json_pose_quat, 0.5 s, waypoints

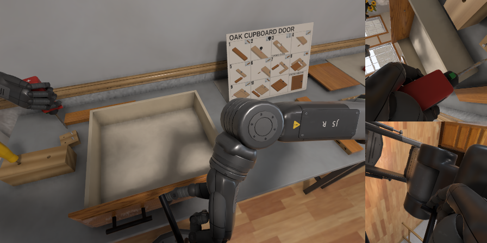R 150 19 215, -23 78 -58, -78 -51 -37, 57, tips 15 -5 124, 15 90 125, 7 45 63, -11 43 56, -22 42 51. L 477 462 203, 74 -37 -56, 57 78 24, 15, tips 21 -32 123, 24 -74 126, 5 -49 112, -10 -37 102, -21 -40 100. Base. Head 5 48. Camera 88 10 583, 64 6 -77, 9 -100 0
{"right": {"position": [0.150, 0.019, 0.215], "rotation": [0.354, -0.817, 0.348, 0.294], "gripper": 0.057, "thumb": [0.015, -0.005, 0.124], "index": [0.015, 0.090, 0.125], "middle": [0.007, 0.045, 0.063], "ring": [-0.011, 0.043, 0.056], "little": [-0.022, 0.042, 0.051]}, "left": {"position": [0.477, 0.462, 0.203], "rotation": [0.467, 0.327, 0.821, -0.037], "gripper": 0.015, "thumb": [0.021, -0.032, 0.123], "index": [0.024, -0.074, 0.126], "middle": [0.005, -0.049, 0.112], "ring": [-0.010, -0.037, 0.102], "little": [-0.021, -0.040, 0.100]}, "base": [0.000, 0.000, 0.000], "head": [0.087, 0.838]}

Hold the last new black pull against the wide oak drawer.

{"right": {"position": [0.141, 0.008, 0.155], "rotation": [0.269, -0.914, 0.226, 0.203], "gripper": 0.043, "thumb": [0.017, 0.023, 0.125], "index": [0.017, 0.063, 0.124], "little": [-0.021, 0.041, 0.051]}, "left": {"position": [0.476, 0.461, 0.203], "rotation": [0.466, 0.327, 0.821, -0.037], "gripper": 0.001, "thumb": [0.019, -0.056, 0.114], "index": [0.023, -0.063, 0.125], "middle": [0.005, -0.043, 0.107], "ring": [-0.010, -0.032, 0.095], "little": [-0.019, -0.040, 0.099]}, "base": [0.000, 0.000, -0.001]}
